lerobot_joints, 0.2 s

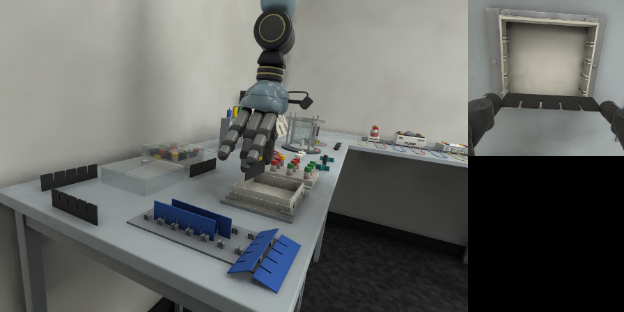R joints 2 61 5 120 -7 0 -83, 552 45 93, -1 8 -100, -1 100 8, 120, tips 0 -67 180, 30 127 154, 0 76 179, -30 127 154. Torso joints 785. Camera 352 608 235, 41 -88 -23, -89 -44 9
{"j1.pos": 2.4, "j2.pos": 61.0, "j3.pos": 5.3, "j4.pos": 119.7, "j5.pos": -7.1, "j6.pos": 0.0, "j7.pos": -83.1, "grip.pos": 79, "thumb_x.pos": 0.0, "thumb_y.pos": -66.6, "thumb_z.pos": 180.0, "index_x.pos": 30.3, "index_y.pos": 127.4, "index_z.pos": 154.4, "middle_x.pos": 0.0, "middle_y.pos": 76.3, "middle_z.pos": 178.9, "ring_x.pos": -30.3, "ring_y.pos": 127.4, "ring_z.pos": 154.4, "t1.pos": 784.8}

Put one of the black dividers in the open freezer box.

{"j1.pos": 2.5, "j2.pos": 61.2, "j3.pos": 5.4, "j4.pos": 119.5, "j5.pos": -7.2, "j6.pos": 0.1, "j7.pos": -83.1, "grip.pos": 69, "thumb_x.pos": 0.0, "thumb_y.pos": -54.3, "thumb_z.pos": 181.0, "index_x.pos": 30.3, "index_y.pos": 128.1, "index_z.pos": 153.6, "middle_x.pos": 0.0, "middle_y.pos": 60.9, "middle_z.pos": 180.6, "ring_x.pos": -30.3, "ring_y.pos": 128.1, "ring_z.pos": 153.6, "t1.pos": 784.8}
